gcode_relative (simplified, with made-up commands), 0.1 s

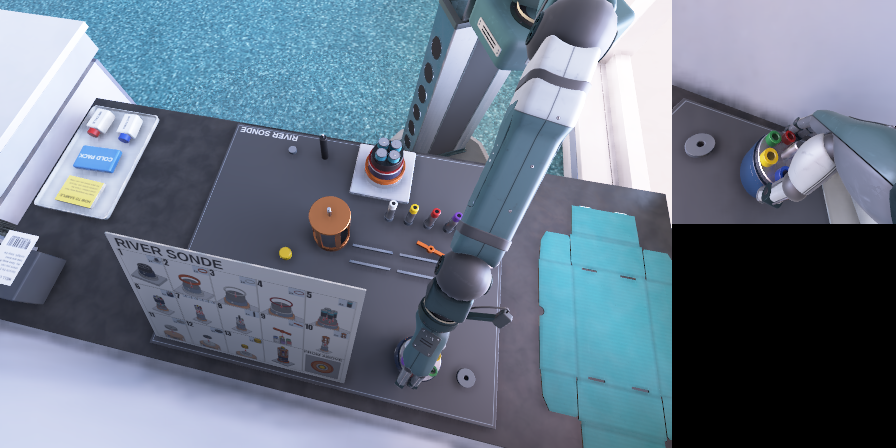R 678 -472 65, 11 9 -99, 65 -76 0, 78, tips 15 3 124, 24 96 125, 6 96 125. Base. Camera 621 -610 732, -35 7 -93, 25 97 -2

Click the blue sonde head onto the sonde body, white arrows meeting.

G91 G1 X0.5 Y-0.7 Z0.3 A1.6 B-1.9 C-2.8 S63.1
